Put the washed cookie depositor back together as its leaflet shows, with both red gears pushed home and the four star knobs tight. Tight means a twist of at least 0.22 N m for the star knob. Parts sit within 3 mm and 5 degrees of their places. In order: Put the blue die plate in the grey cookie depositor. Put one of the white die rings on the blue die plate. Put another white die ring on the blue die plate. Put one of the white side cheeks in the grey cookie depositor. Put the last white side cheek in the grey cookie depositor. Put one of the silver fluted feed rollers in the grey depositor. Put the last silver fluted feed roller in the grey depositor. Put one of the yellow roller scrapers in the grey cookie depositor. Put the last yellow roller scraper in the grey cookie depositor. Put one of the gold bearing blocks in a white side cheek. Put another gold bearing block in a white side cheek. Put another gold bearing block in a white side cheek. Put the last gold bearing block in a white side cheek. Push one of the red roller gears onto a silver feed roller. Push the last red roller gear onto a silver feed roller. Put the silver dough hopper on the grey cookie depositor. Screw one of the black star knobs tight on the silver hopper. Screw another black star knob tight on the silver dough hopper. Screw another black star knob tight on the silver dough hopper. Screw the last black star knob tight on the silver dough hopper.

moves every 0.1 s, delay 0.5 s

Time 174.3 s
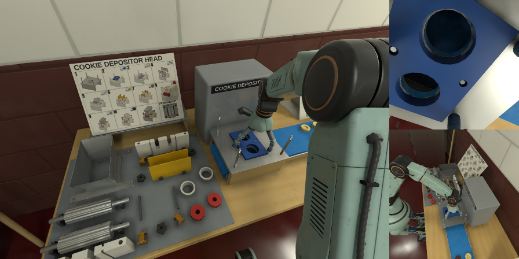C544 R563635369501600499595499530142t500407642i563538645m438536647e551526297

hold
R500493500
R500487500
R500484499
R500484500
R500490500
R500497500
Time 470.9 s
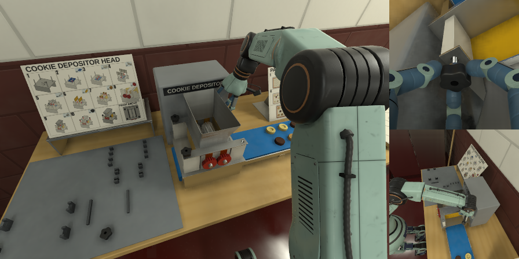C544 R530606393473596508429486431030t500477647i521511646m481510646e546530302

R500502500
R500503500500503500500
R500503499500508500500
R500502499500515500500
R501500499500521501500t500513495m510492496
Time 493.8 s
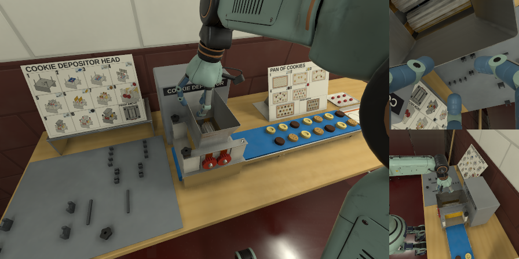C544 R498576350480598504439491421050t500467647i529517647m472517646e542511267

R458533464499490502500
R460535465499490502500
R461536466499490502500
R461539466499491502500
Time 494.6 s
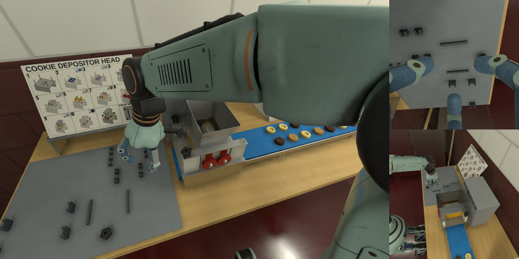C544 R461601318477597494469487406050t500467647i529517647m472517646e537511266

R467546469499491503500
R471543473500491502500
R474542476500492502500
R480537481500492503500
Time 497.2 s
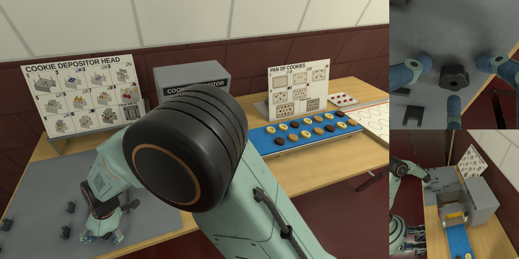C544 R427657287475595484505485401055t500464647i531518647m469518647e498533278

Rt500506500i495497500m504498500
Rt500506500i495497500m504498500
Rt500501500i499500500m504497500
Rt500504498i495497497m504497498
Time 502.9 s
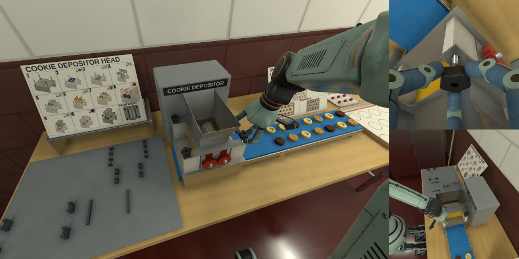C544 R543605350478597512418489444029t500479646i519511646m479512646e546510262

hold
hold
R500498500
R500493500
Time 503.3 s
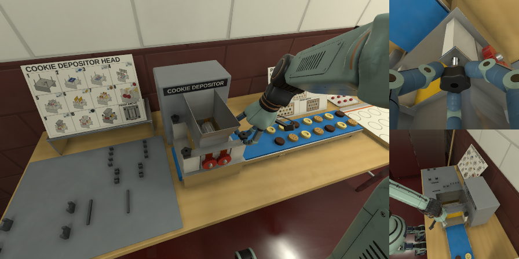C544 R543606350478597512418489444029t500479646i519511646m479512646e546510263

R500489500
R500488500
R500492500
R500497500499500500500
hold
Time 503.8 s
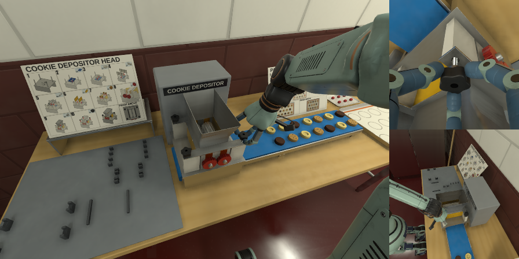C544 R543606349478597512418489444029t500479646i519511646m478512646e546510263

hold
R501505499501500500500
R502509499
R502508499
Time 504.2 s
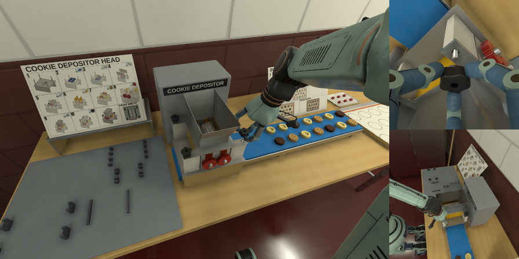C544 R543602349478597512418489444029t500479646i519511646m478512646e546510261

R500506500
R500505500
R500504500
R500504500t500514494i486490493
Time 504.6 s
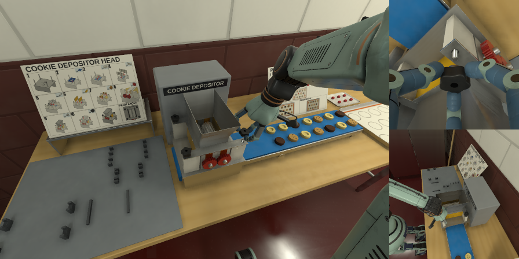C544 R543603349478597512418489444029t500479646i519511646m478512646e546510262

R500503500
R500503500
hold
R500501500
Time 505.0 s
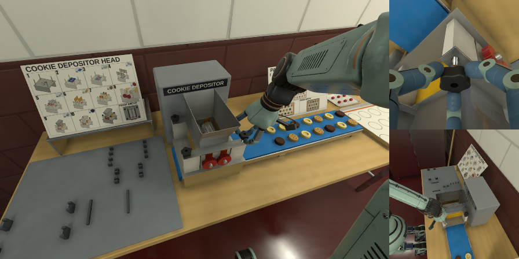C544 R543606349478597512418489444029t500479646i519511646m478512646e546510262

hold
hold
R500502500
R500503500500501500500
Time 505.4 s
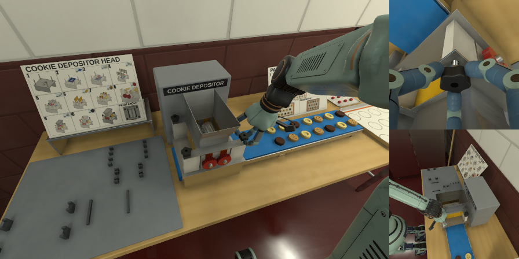C544 R543607349478597512418489444029t500479646i519511646m479512646e546510263

R500503500500504500500
R500502499500508500500
R500501499501515500500
R500501499500520500500
R499501499500523500500
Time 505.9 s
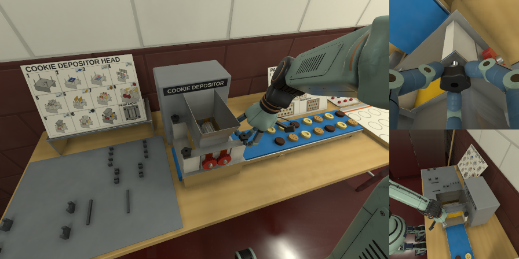C544 R543608349478597512418489444029t500479646i519511646m479512646e546510263

R499501499500522500500
R500501499500514500500
hold
hold
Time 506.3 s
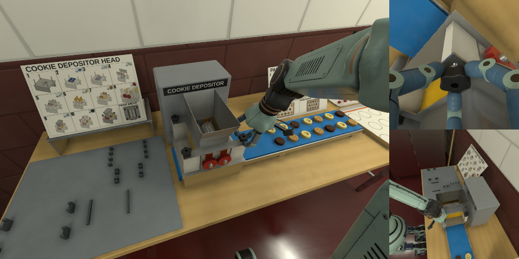C544 R543608349480597516412489455029t500479646i519511646m479513646e546510262

R503504498502487504500t500510496i489493495m511492495
R506507497505477508500t500503499i496498499m504497499
R509510495504483507500t500499500i502500500m500501500
R510511493501493503500t500495500i505499500m501501499
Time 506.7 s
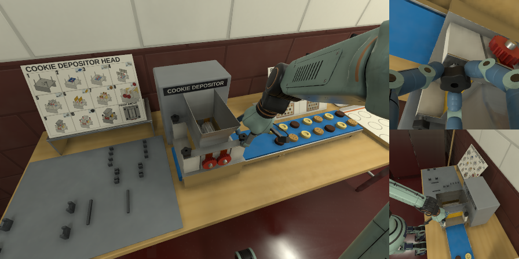C544 R543609349486597521402489482029t500479646i519510646m479513646e546509259

R511508494t500492501i507501501m502500499
R513503496t500482501i515508501m494504498
R515502498t500483501i515509501m495503498
R517501499t500487500m498500497
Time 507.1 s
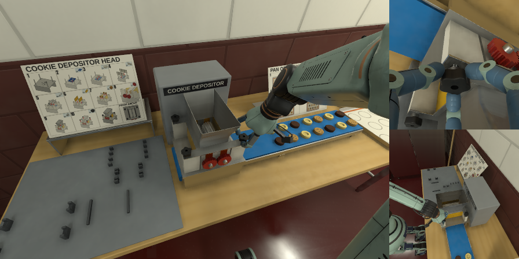C544 R544609349477595521407484466030t500480646i517513646m475513646e546509259

R516500497m502496498
R514500493t500498500m507494499
R510499488m511494499
R505499485m513496499
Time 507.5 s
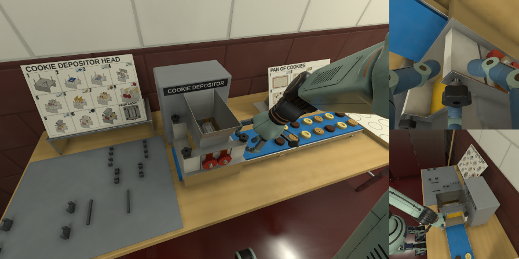C544 R548612347472594521410482461052t500471646i524513646m462524648e546509261

R498500484m515499499
R492500486m512504500
R487500490m510508501
R484501495m505511502
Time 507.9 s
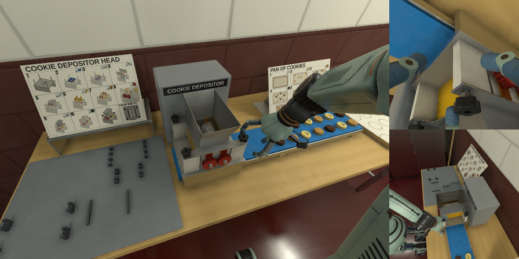C544 R554612346473594520410482461076t500459647i536520647m450524646e547510261

R484502502m499513503
R486502509m492512504
R491502514m488510503
R497501516m485505502
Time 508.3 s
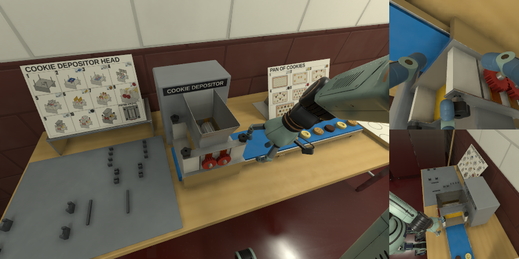C544 R554612340473594521409482462065t500458647i536521647m463512644e545509257

R503501515m485501501
R508500513m486496501
R513500508m491492501
R515499503m497490500
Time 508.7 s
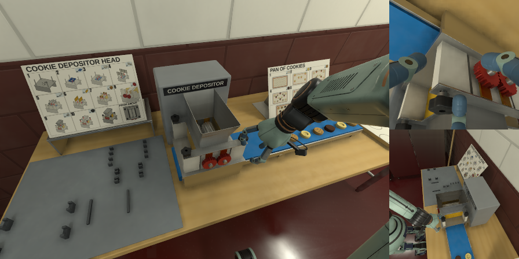C544 R548612340472594521410482461063t500458647i536521647m475524645e545509256

R514499497m503492500
R512500491m507490499
R507500487m511491499
R502500485m515493499
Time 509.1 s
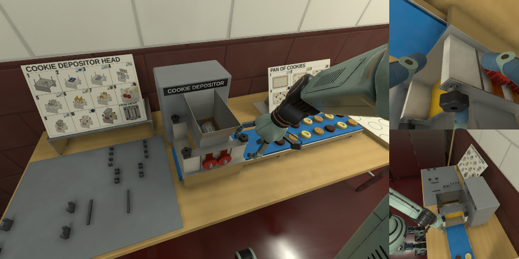C544 R549612346473594520410482460075t500458647i536521647m459534647e546509261

R496500485m517498499
R490500487m515503499
R486500492m513508500
R484501498m507513502
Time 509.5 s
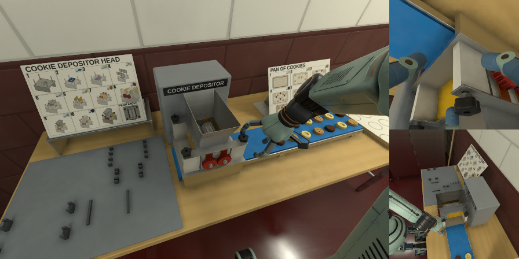C544 R554612345473594520410482461078t500458647i536521647m447525647e547510261

R484503505m500515503
R486503511m491515504
R492503515m484512505
R499502517m481507504
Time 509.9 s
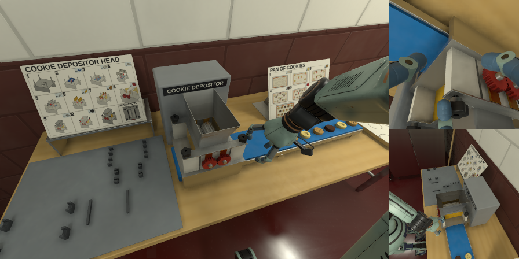C544 R553612340473594521409482462066t500458647i536521647m461509644e545509256

R507501515m482502502
R511500511m486497501
R514499506m492493500
R515499500m498491500
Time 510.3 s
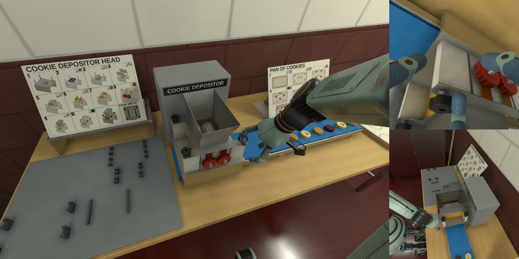C544 R548612341472594521410482461061t500458647i536521647m477522644e545509256

R513500494m504491499
R510499489m509489499
R505499486m514491499
R499499484m516492499
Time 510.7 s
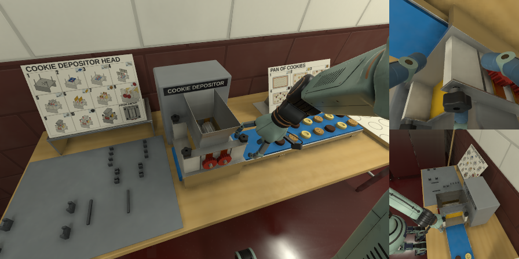C544 R550613346473594520410482460077t500458647i536521647m457535647e546510261

R493499486m516499499
R488500489m516505499
R485501495m512511501
R484502501m505515502
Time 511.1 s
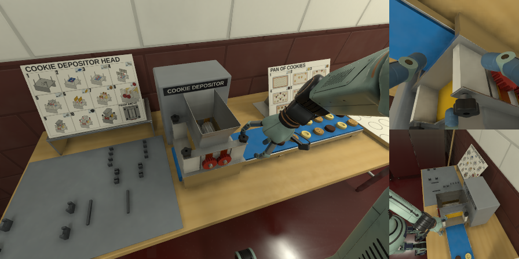C544 R555613344473594520410482461079t500458647i536521647m446525647e546510261

R485503508m497516504
R489503514m489515504
R496502517m484512504
R503501516m483507503
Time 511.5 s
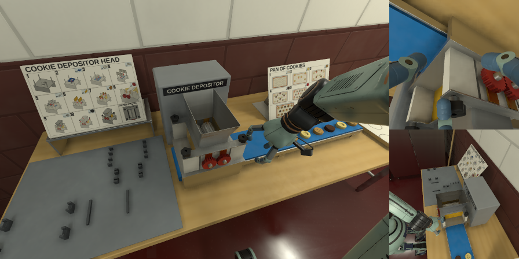C544 R553612340473594521409482462065t500458647i536521647m463508643e545509256

R508500513m484501502
R512500509m488495501
R515500503m493491500
R515500497m499489500
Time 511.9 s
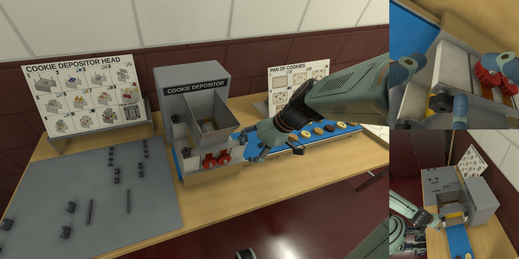C544 R548612342472594521410482461063t500458647i536521647m476525644e545509257

R512499491m506488500
R508499487m511486499
R502499485m516489499
R496499485500499500500m520493499
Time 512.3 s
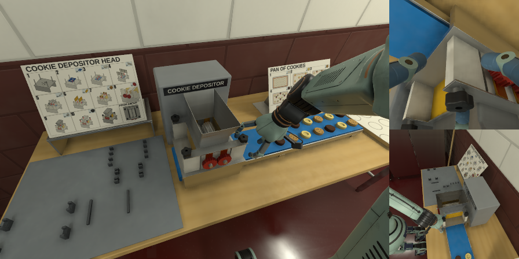C544 R550613346473594520410482460077t500458647i536521647m457537647e547510262

R490500488m518500499
R486501491m518506500
R484501497m512512501
R484503504m504516503
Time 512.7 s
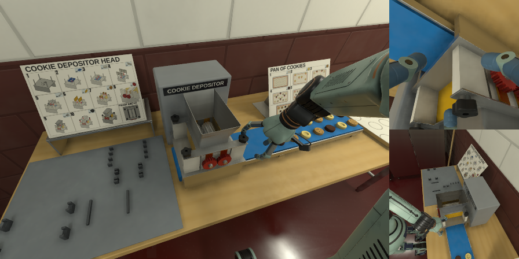C544 R555613344473594520409482461080t500458647i536521647m444523646e546509260

R487504511m495517504
R492504515m486515505
R499503517m480510505
R506501516m479505504
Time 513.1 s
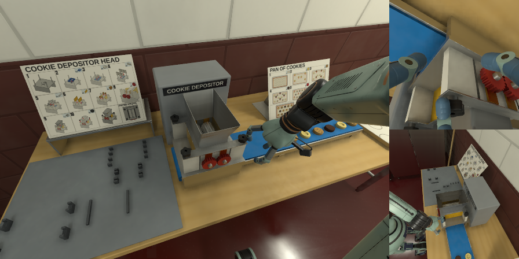C544 R552612340473594521409482462063t500458647i536521647m464506643e544509256

R511500512m480498503
R514499507m487492501
R515499500m494490500
R514499494m501489499
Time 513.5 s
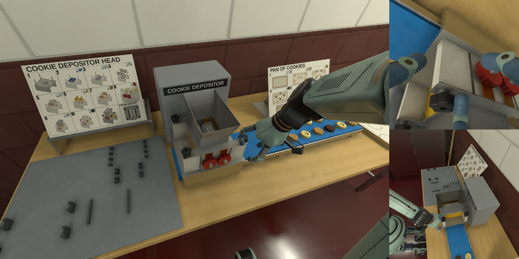C544 R548613342472594520410482461062t500458647i536521647m478526644e545509258

R510499489m507488499
R506499486m514486499
R501498485m522486499
R498497485m529484499
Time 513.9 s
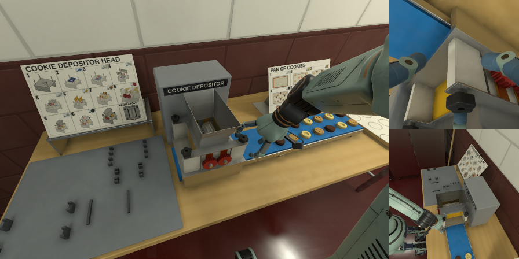C544 R551613346473594520410482460078t500458647i536521647m453535648e547510262

R500493486m535485499
R503487489m541487498
R503484491m547488496
R501487496m541490494
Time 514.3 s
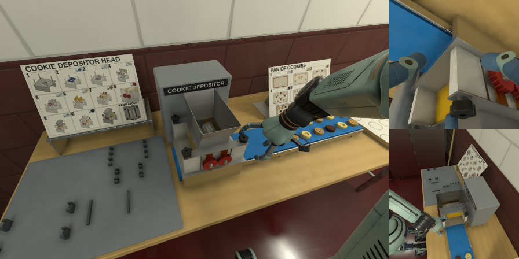C544 R554614343473594520410483461086t500458647i536521647m437530645e547509260

R499492502m515500498
Rm494507504
Rm486509506
Rm486506504
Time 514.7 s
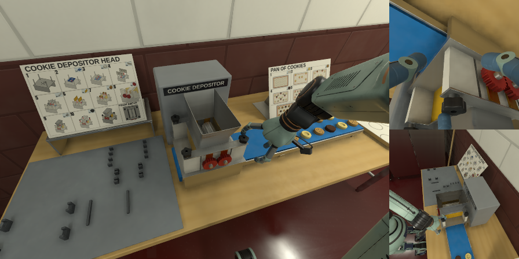C544 R553611340474594520409483462080t500458647i536521647m442520645e545509255

R498500503t500505500i495497500m500499502
R487499513m503497501
R476499522500498500500t500505500m504498500
R477500523498488499500t500505500i496498500m503499500
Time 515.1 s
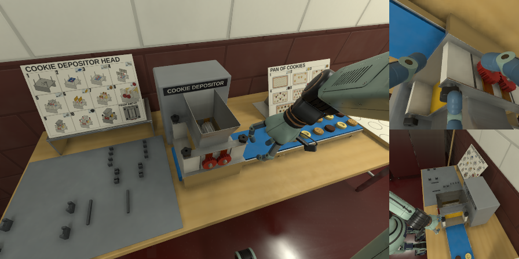C544 R553607339473594520410482461057t500458647i536521647m478514642e544508254

R485502518497479498500t500508498i491495497m509495497
R493505511498479499500t500503500i498499500m501499500
R498508504499484500500
R500505500500491500500
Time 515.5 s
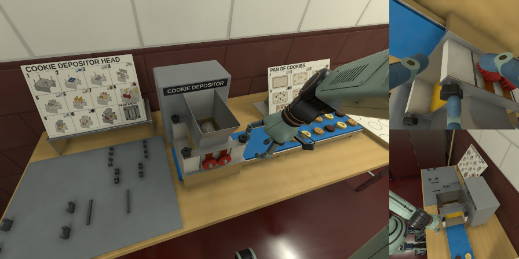C544 R551607342473594520410482461059t500462647i533519647m469518647e545509255

hold
hold
hold
Rt500506500i495497500m505498500
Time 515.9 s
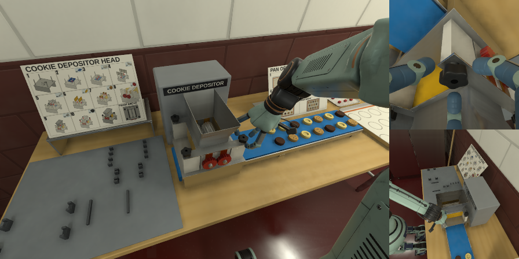C544 R544608349471595510421483441045t500469646i526515645m475515645e547511265

hold
Rt500506500m505497500
Rt500506500i495497500m500499500
R501501500t500505500i495497500
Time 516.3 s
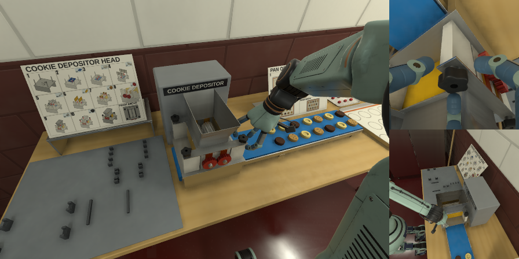C544 R544609349471595508426482435050t500467647i529517647m472516647e547511268

Rt500506500i495497500
Rt500506500i495497500
R500500500t500505500i495497500
Rt500500499i495497500
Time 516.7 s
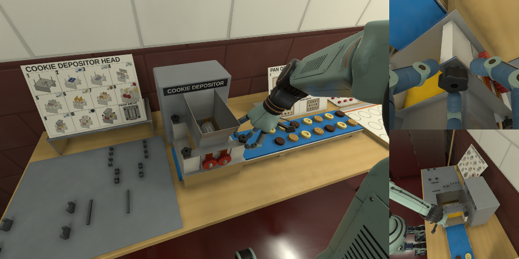C544 R544609349471595508426482435040t500473647i524514647m474515647e547511268

Rt500506497i493496497m508495497
Rt500517492i481489488m522488490
Rt500522489i476486484m527485486
R500499500500501501500
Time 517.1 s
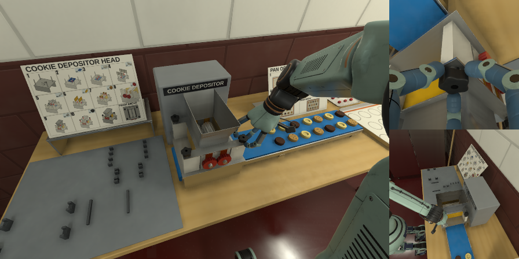C544 R544610349471595508426482435032t500480647i519511647m473515647e547511268

R499499499500508500500
R499499499501515500500i476486484m527485486
R499499498502520500500t500521489i474487483m526484485
R499499497502523500500t500523487i470487480m528481483
R499499497502524499500t500526485i467487477m529478480
R498499498502524499500t500527484i466487476m530477479
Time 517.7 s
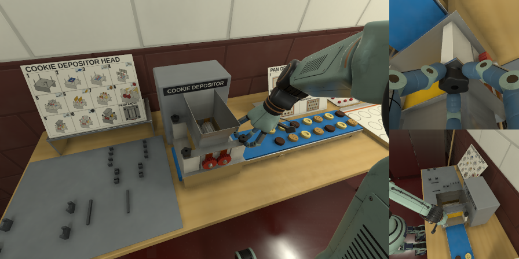C544 R544610349470595508426482435028t500482646i517509646m475514647e547511268

R498499498501522499500m529475479
R498499499501519500500i466491478m528473479
R498498500501515500500i467493480m527471478
R499498499501512500500i466496480m525470479
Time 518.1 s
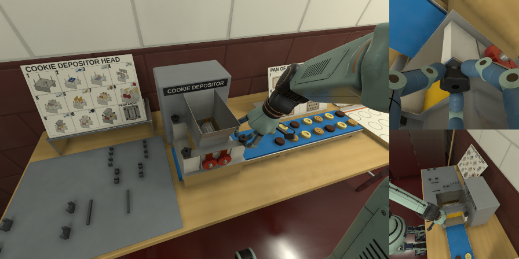C544 R544610349475595517411484458028t500481646i518507646m478516646e546510262

R499498500501508500500i466498480m525468478
R499498500501506500500i466499481m524467478
Ri466500481m524466477
hold
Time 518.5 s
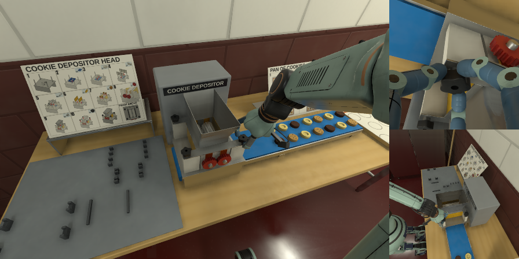C544 R544610348484595525402487487026t500482646i517502644m480519646e545509256

Rt501526484i466501481m523465477
Rt501527484i465502481m523464477
Rt501521489i472500486m521471483
Rt500507497i491499497m508491497
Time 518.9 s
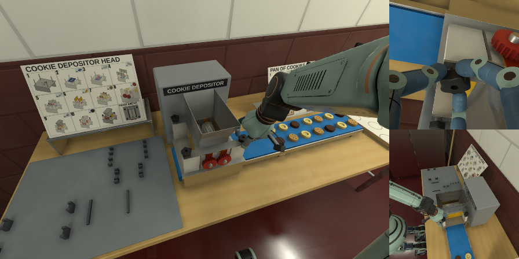C544 R543610348488595528401488500025t500482646i517501644m480519646e545508254

Rt500499500i501500500m500501500
R500499501t500497500i502501500m498502500
Rt500496500i503503500m495502500
Rt500487500i511511501m488502500
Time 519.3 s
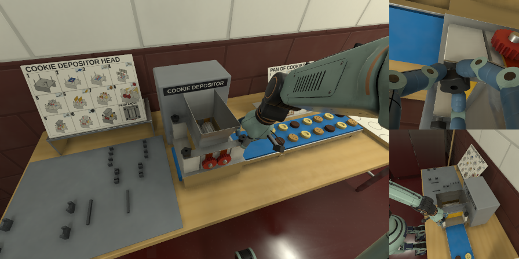C544 R543610348489595528401488500025t500482646i517502644m479519646e545508254

Ri511515501m490500500
R500500500t500492500i509514501m496497500
Ri502507501m502495500
Ri499502501m503496500
